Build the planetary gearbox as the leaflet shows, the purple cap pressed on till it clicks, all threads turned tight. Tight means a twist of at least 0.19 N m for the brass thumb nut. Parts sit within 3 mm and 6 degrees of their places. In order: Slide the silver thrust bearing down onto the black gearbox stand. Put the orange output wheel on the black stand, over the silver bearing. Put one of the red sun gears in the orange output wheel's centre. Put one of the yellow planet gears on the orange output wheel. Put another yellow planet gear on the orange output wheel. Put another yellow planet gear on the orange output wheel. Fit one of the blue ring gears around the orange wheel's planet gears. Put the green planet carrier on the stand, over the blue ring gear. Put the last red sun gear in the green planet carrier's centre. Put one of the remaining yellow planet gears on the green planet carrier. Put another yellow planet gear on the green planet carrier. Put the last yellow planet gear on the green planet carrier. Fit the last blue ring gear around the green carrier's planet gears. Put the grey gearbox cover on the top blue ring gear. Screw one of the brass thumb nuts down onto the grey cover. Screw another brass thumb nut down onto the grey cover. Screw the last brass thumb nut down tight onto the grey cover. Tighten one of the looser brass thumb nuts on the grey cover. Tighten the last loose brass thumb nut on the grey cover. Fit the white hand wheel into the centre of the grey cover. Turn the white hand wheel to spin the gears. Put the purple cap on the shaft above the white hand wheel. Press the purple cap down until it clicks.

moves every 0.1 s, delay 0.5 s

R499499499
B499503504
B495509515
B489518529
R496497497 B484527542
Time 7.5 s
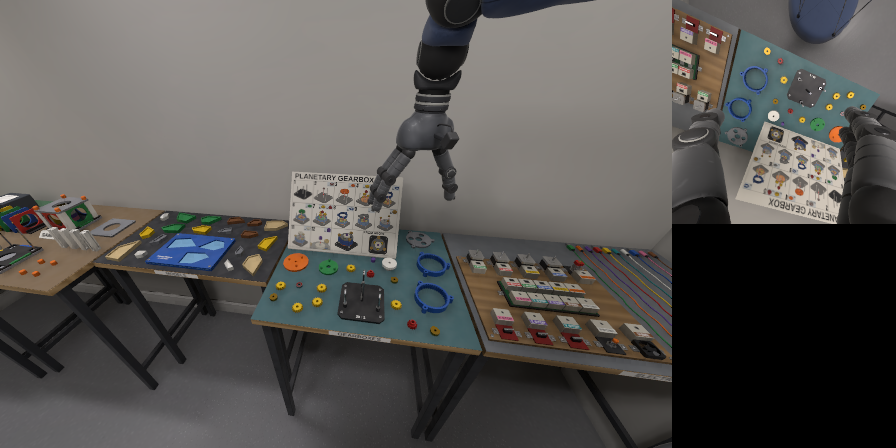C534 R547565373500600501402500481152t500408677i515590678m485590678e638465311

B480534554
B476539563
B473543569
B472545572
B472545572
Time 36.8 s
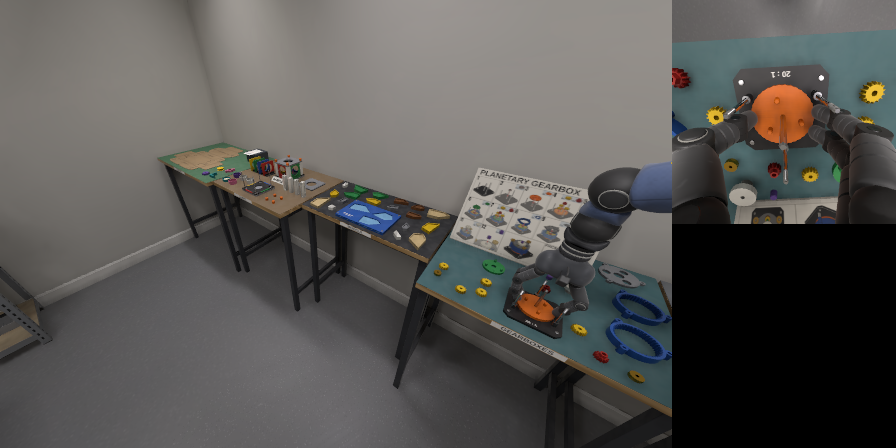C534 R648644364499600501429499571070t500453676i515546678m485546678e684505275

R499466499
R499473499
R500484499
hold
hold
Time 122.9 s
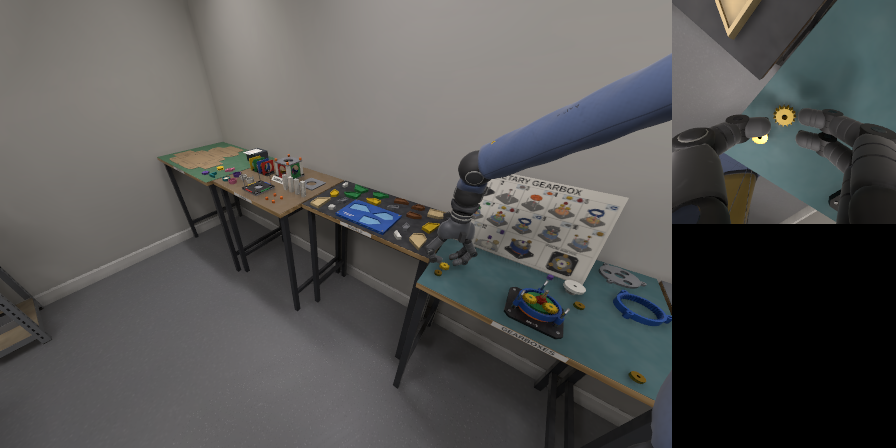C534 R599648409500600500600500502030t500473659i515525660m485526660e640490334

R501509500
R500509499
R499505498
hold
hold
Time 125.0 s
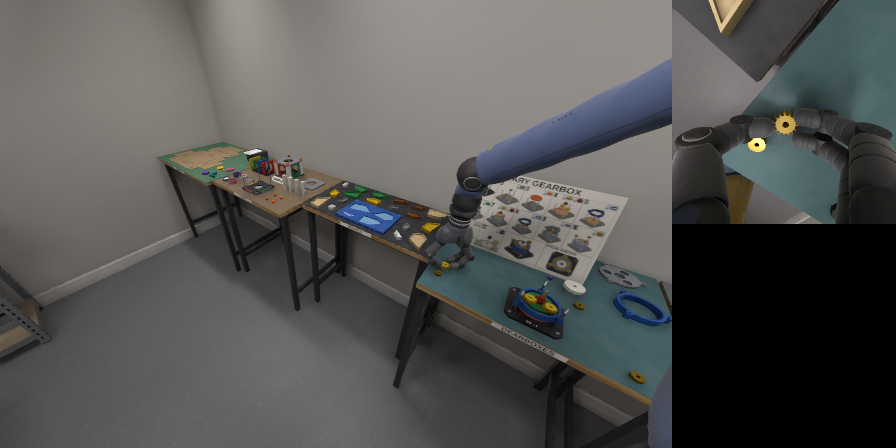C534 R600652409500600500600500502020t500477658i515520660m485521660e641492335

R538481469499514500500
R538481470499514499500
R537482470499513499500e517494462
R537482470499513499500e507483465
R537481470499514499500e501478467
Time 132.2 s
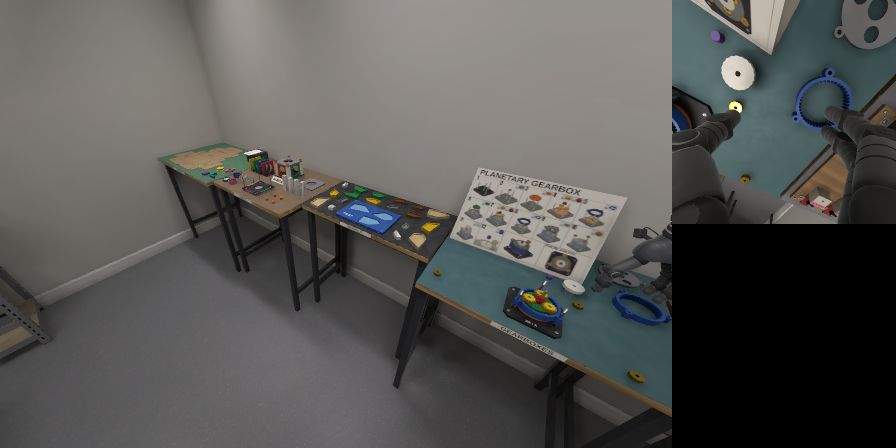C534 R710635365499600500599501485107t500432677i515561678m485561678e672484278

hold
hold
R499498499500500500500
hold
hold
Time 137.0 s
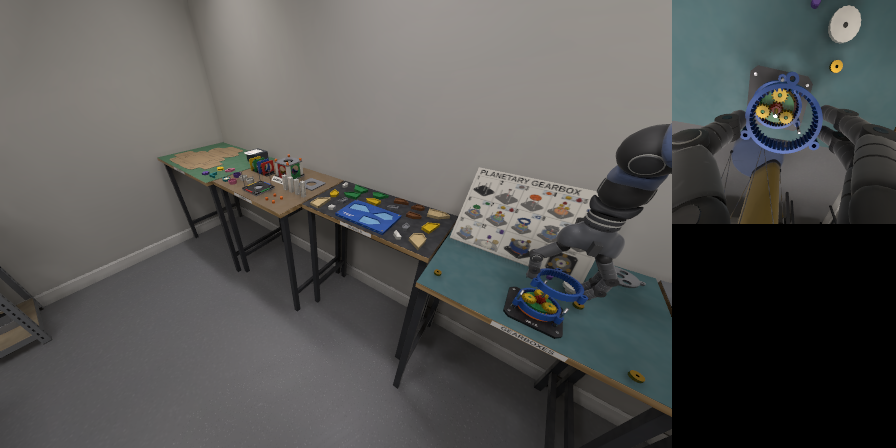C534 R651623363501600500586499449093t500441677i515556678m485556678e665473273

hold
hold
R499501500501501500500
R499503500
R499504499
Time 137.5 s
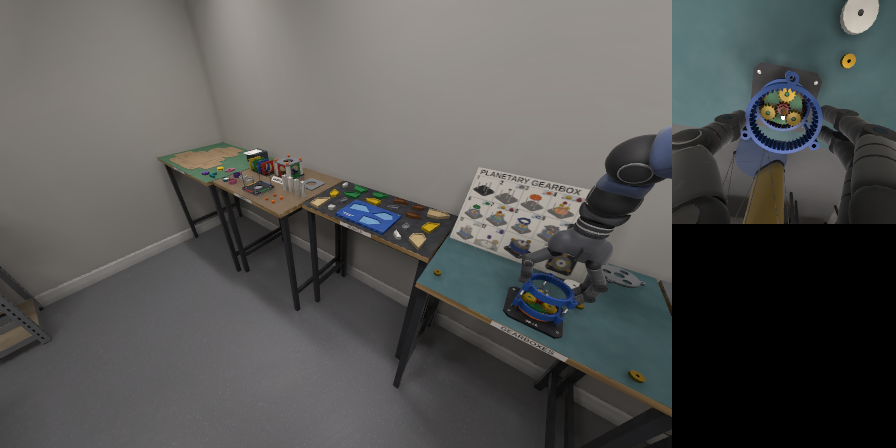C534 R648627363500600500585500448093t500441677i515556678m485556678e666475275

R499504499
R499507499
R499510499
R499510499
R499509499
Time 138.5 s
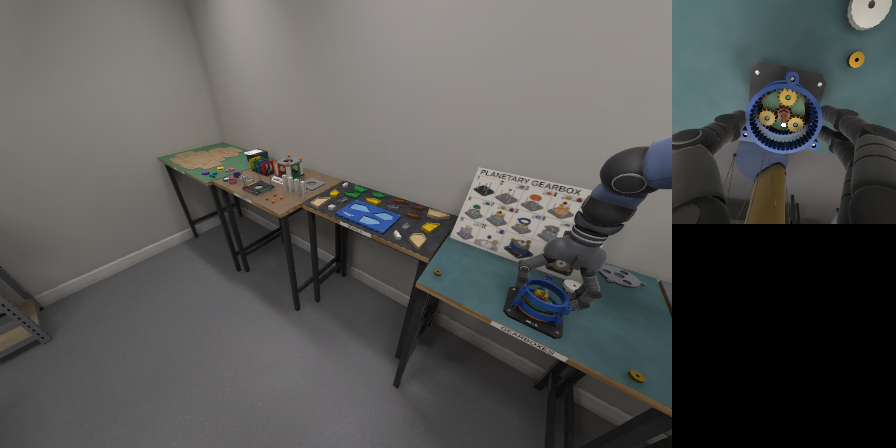C534 R648633364500600500585501447093t500441677i515556678m485556678e669479277

hold
hold
Rt500504500i500497500m500496500
Rt500501500i500499500m500499500
Rt500498500i500502500m500502500
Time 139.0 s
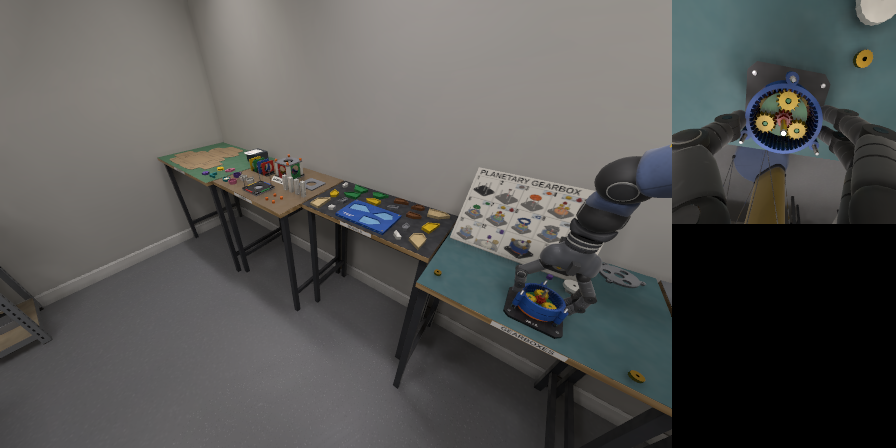C534 R648638364500600500585501447093t500441677i515556678m485556678e670482279

Rt500497500i500503500m500503500
Rt500497500i500504500m500504500
hold
Rt500499500
Ri500502500
R499494499t500501500
R499487499
R499480499
R499476498
R499476498
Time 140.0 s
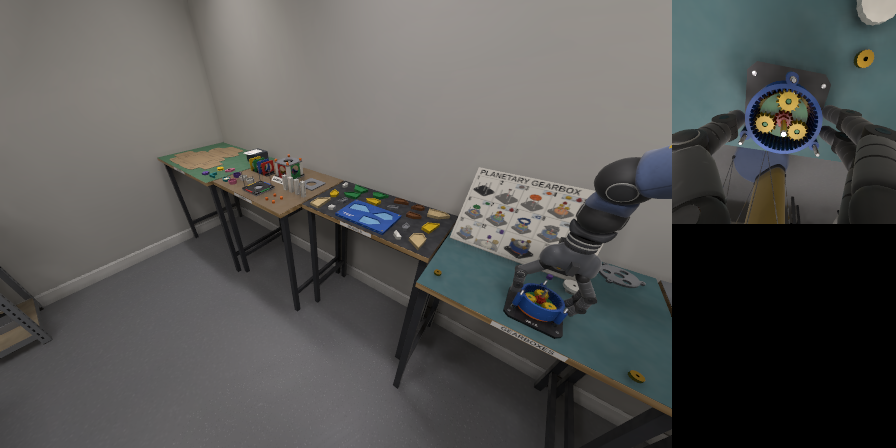C534 R648638364500600501585501447101t500437677i515560678m485561678e670482279

R500478499
R500484499
hold
hold
hold
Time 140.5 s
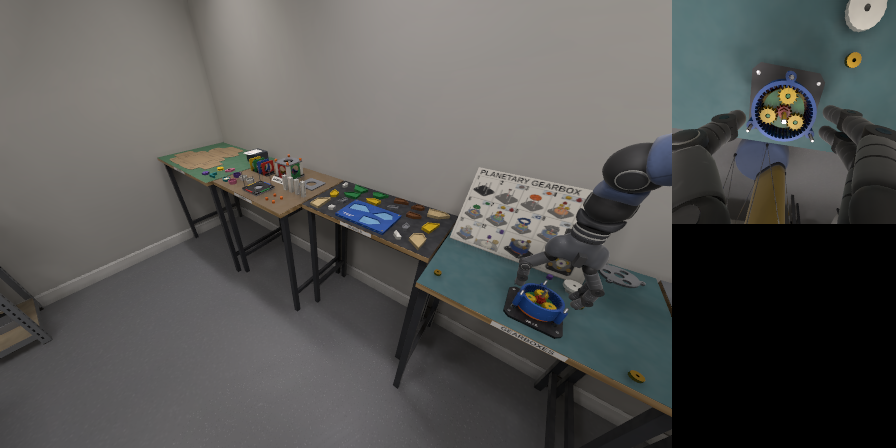C534 R648630363500600501585501447101t500437677i515561678m485561678e668478276

R510499498500508500500t500501500i500499500m500499500
R522499497500517500500
R533500497500525500500
R540501498500531499500
R546504499500535499500
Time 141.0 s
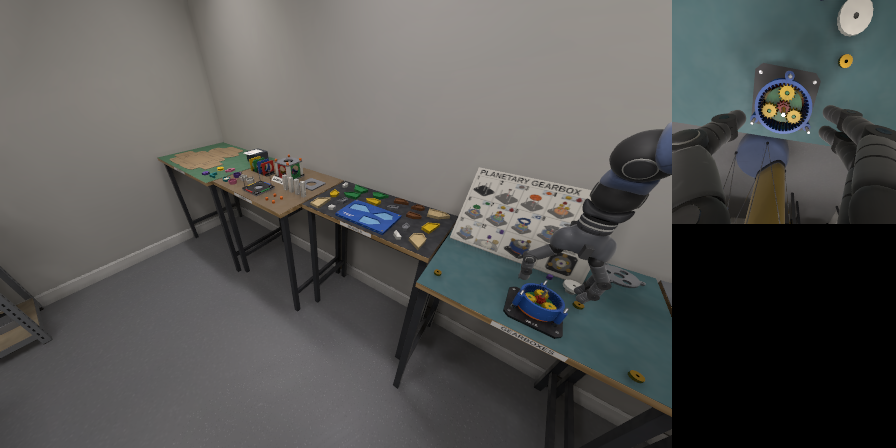C534 R649625363500600501585501447101t500437677i515561678m485561678e666475273

R549506501500538499500
R550508504499540499500
R549509506499540499500
R549510509500540499500
R549510512500541499500
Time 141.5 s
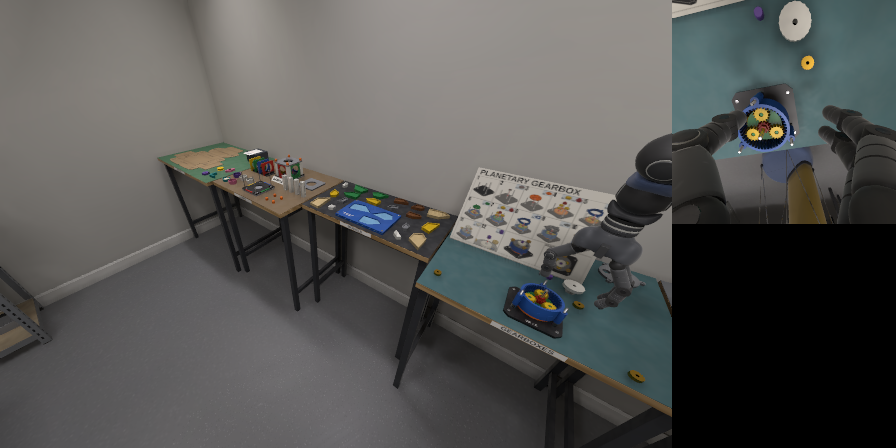C534 R665626363500600501555501417100t500438677i515560678m485560678e671479269

R548510514500541499500
R547510517500541498500
R546509520500541498500
R543509521500539499500
R535508519500532499500
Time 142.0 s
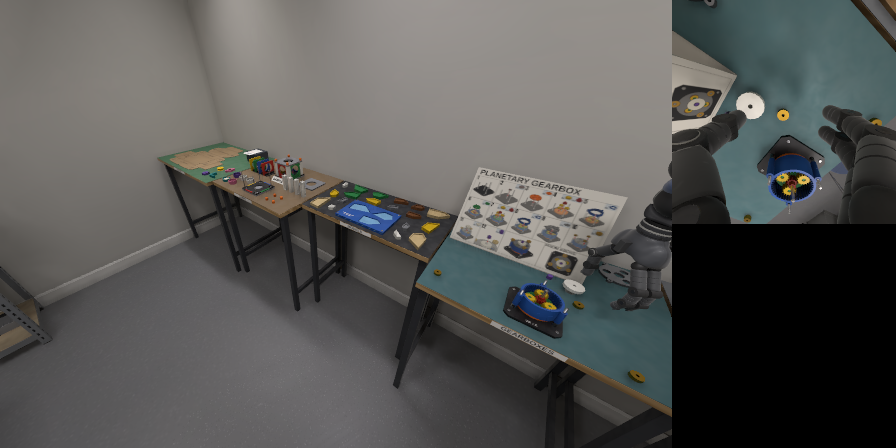C534 R693632367499600500482500402100t500438677i515560678m485560678e679492268

R526506515500525498500e507535520
R521503513500521498500e504529519
R520503513500520499500
R518503514500518499500
R516504512501516499500
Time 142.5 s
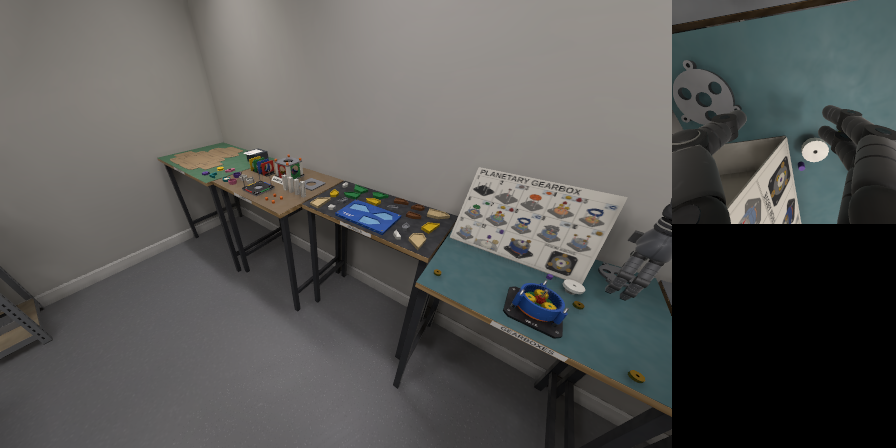C534 R718638377498600500419499442100t500438677i515560678m485560678e685510277

R516503511501516499500e493507525
R516502511501516499500e489500530
R515501513500516499500e485498534
R515502514500516499500e484501535
R515503514501516499500e486506534
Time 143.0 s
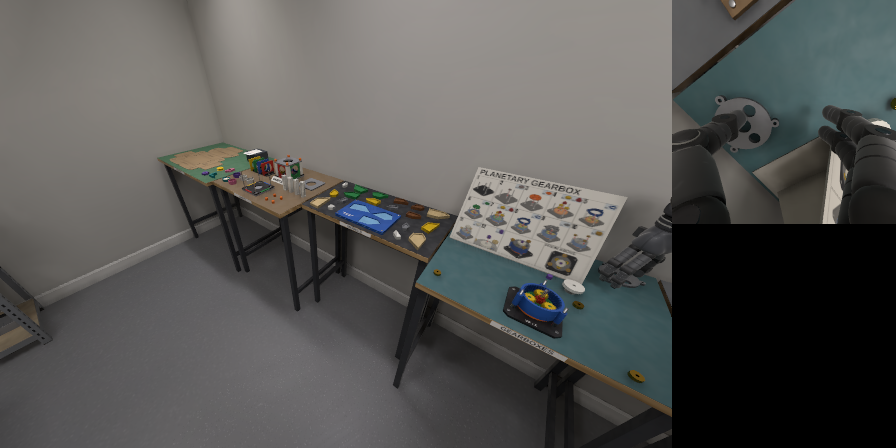C534 R730641386499600499403499477100t500438677i515560678m485560678e686522287

R514502513501515499500
R512502511501513500500
R507501506501508500500
hold
hold
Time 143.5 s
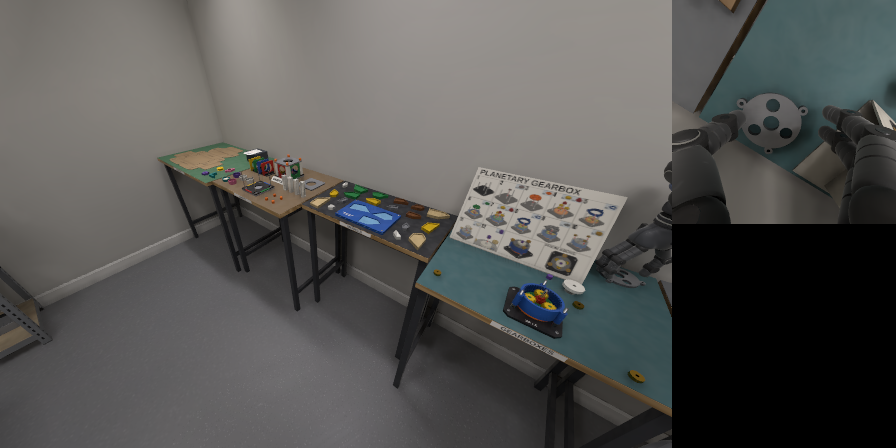C534 R739644393500600499400500508100t500438677i515560678m485560678e680522302

hold
hold
hold
R498499498t500507500i500493500m500495500
R497501497t500510500i500490500
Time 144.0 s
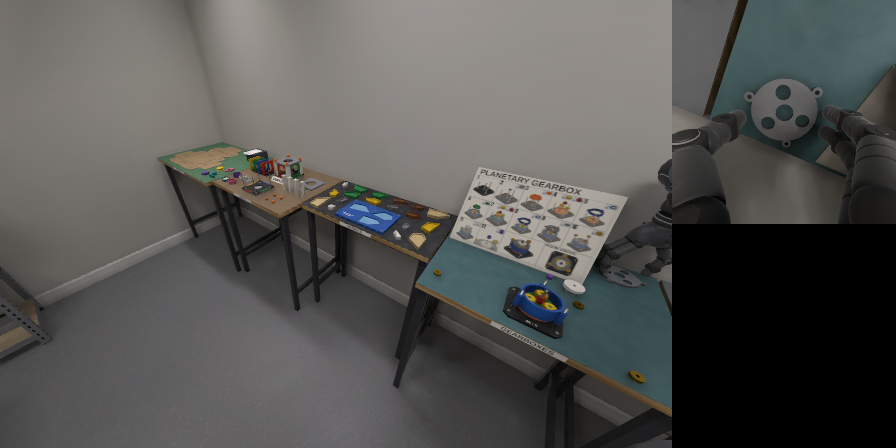C534 R743645398499600500403499524100t500438677i515560678m485560678e677525310

R497502497i500496500m500495500
R498502498t500501500i500495500m500495500
R498503498m500495500
R498504498t500501500i500498500m500499500
Rt500509500i500495500m500495500
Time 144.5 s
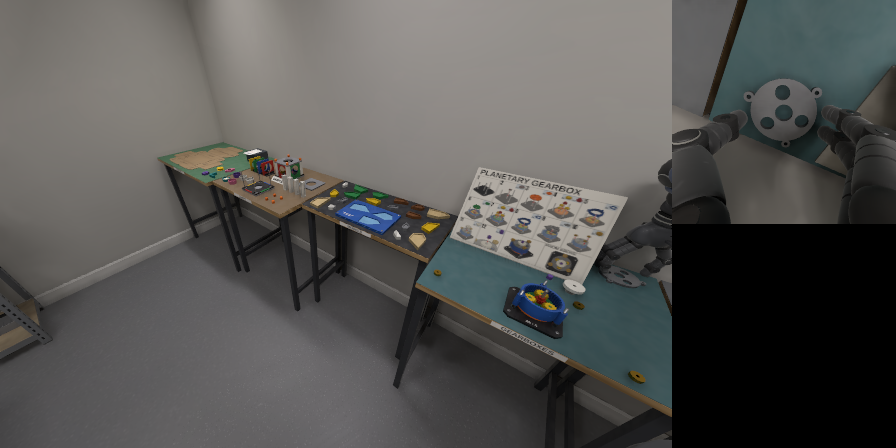C534 R743646398500600500403500524094t500441677i515557678m485558678e677525310

Rt500503500i500498500m500497500
Rt500510499i500491499m500491499
Rt500515498i500488499m500488499
Rt500517497i500485498m500486498
Rt500526494i500477496m500478496
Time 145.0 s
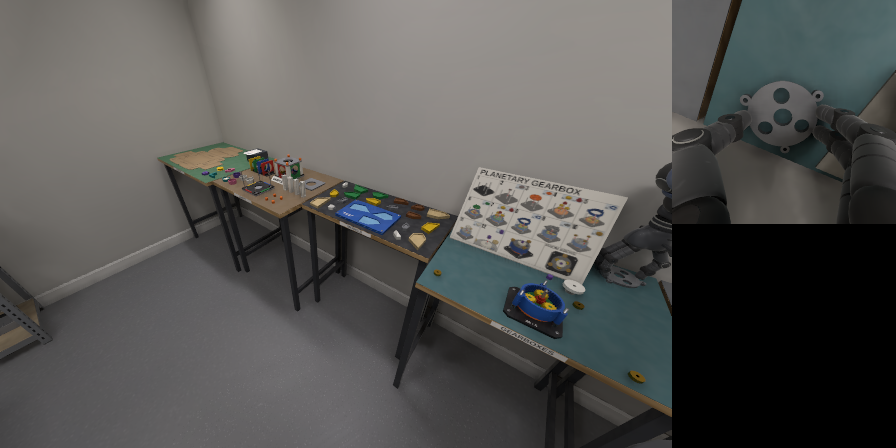C534 R743649397500600500403500524083t500446677i515551678m485552678e677527309

Rt500532492i500473495m500474495
Rt500531492i500474495m500475495
R499497498t500530492i500475495
R499495498t500529493m500476496
R498493498i500476495m500477496
R494489492500501499500t500528493
R489486485500502499500i500477496
R487487481500503500500t500528494m500478496e511503480
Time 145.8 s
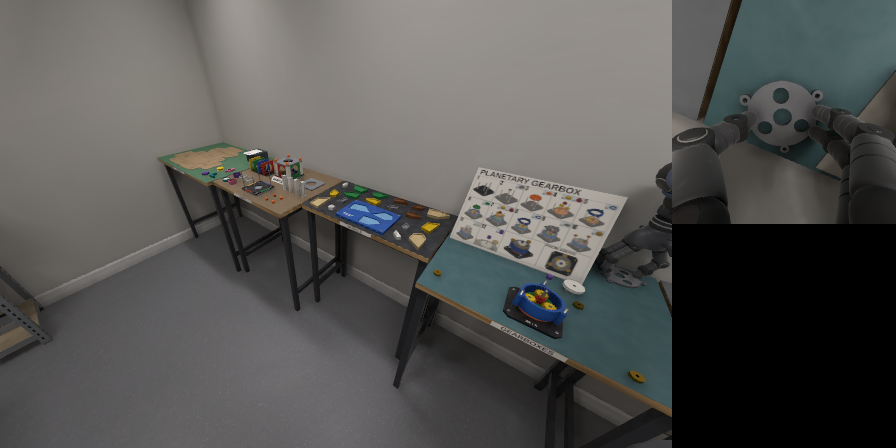C534 R743648397500600500403500524070t500453676i515546678m485546678e678527310

R487491481500503501500
R488494483499503501500
R488494483499503500500
R487493484
R486493483500502500500e504496486
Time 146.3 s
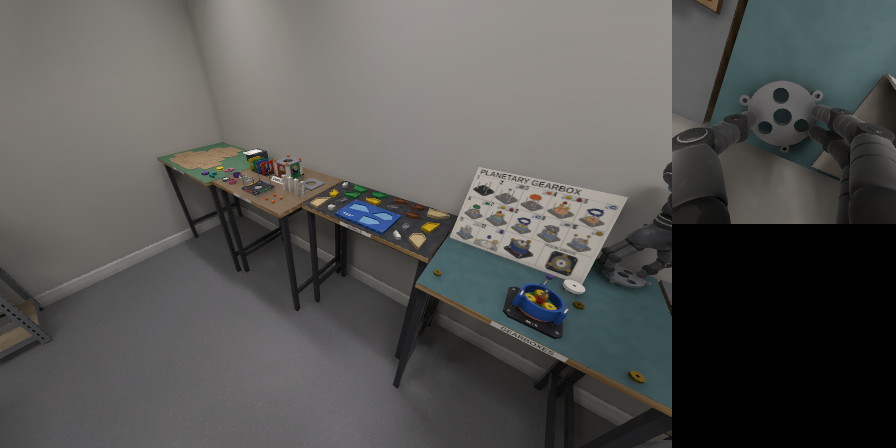C534 R740644393501600501403501525070t500453676i515546678m485546678e680524304

R485493483500503500500t500527494i500478496e502491489
R485493483500503501500e501490490
R485494484500503501500e499487492
R482493483499503500500e497483490
R477490479499504500500e495475487
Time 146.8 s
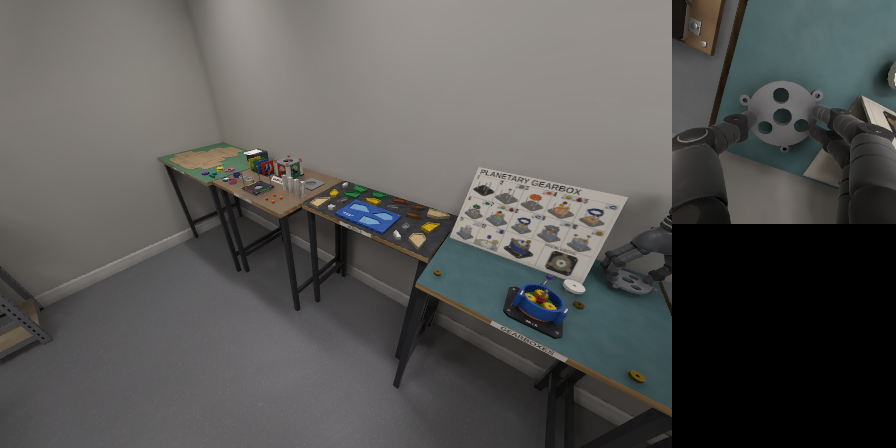C534 R734642385501600500405500530070t500453676i515546678m485546678e686525289

R472488475500505500500e492467485
R466486473500506501500e490465484
R460486473500507501500e493474479
R456485476500508501500e497484476
R454485479500508501500
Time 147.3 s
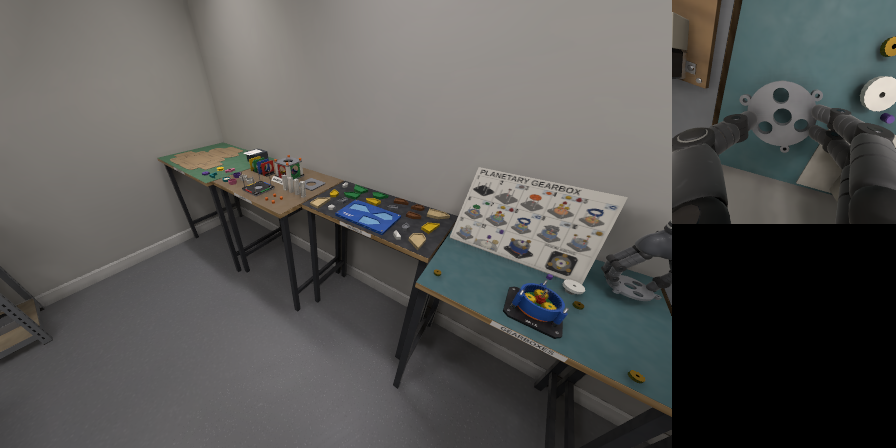C534 R725639377501600500407501536070t500453676i515546678m485546678e686516280

R452485484499507501500
R451485488499507501500
R450485492499508501500
R449485496500508501500
R449486500500507501500e500500502
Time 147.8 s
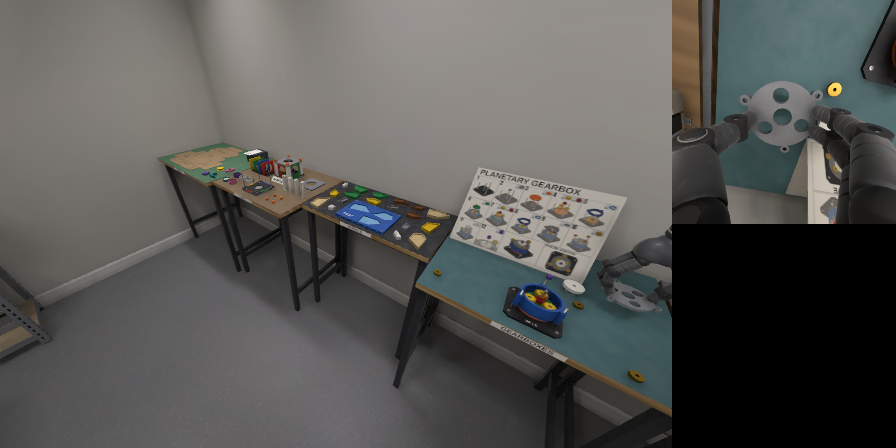C534 R705633363501600501412500548070t500453676i515546678m485546678e682498266

R449487504500507501500
R450490506499507501500
R452494508500506501500
R457498509500505501500
R464500509500505501500
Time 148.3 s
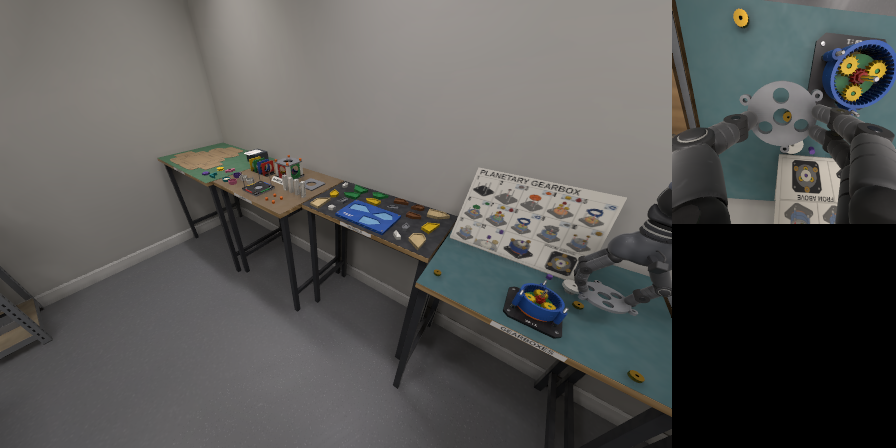C534 R678625358501600501420500561070t500453676i515546678m485546678e681493257

R475504507
R487510504500501500500e502509512
R494509501
hold
R499498499
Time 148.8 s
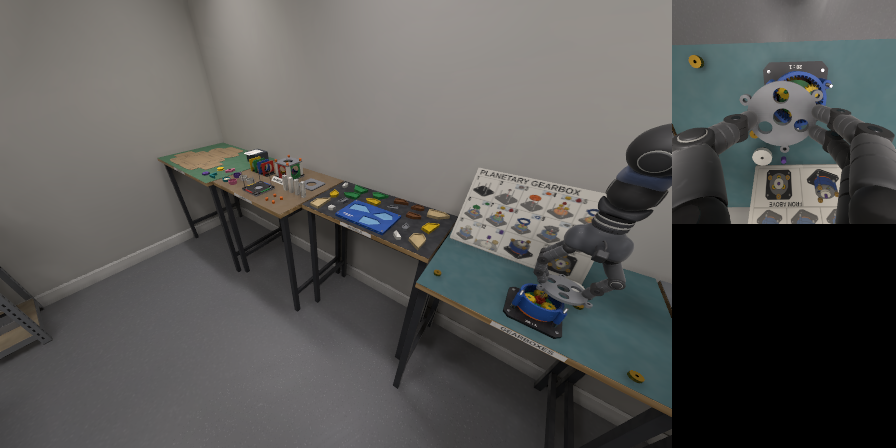C534 R653623362500600500428500570070t500453676i515546678m485546678e682496263

hold
hold
R500500499501500501500
R501502499501501502500
R501503499
